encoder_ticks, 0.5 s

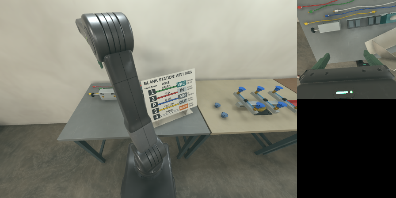R joints -35 31 55 0 95 35, 542 255 393, 0 0 -100, 0 -100 0, 110. Torso joints 523. Base. Head 0 45. Camera -86 0 708, 71 0 -71, 0 -100 0
1651,2398,2670,2048,3125,2445,110,523,0,0,2048,2048,2557

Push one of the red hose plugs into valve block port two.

1651,2397,2671,2048,3125,2445,110,523,19,-25,2071,2048,2557
